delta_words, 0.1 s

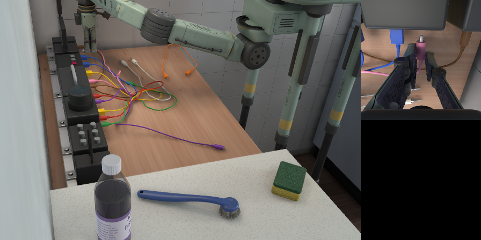R -312 645 1426, 1 100 0, -35 0 94, 12. Base. Camera 714, 4 56 83, 100 -7 0

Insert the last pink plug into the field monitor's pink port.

R left 3 down 9 away 1 tipaway 0 close 12 B500500500
